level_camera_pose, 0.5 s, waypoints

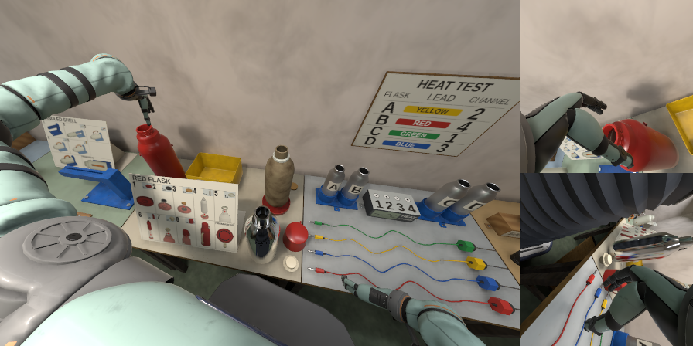R 299 641 100, 15 88 46, -95 0 31, 60, tips 12 3 104, 18 76 106, 4 76 106. L -414 334 587, -6 100 -1, 30 1 -95, 81, tips 13 7 104, 18 -88 105, 4 -87 105. Base. Head 23 46. Camera 744, -1 74 67, 100 1 0
R575660275515588546405500531060t500500500i500500500m500500500 L397584397494600499530501405081t500500500i500500500m500500500 B500500500 E500500

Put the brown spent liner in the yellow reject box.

Ri500499500 L440582385480598505474500403077t500499500i500504500m500503500
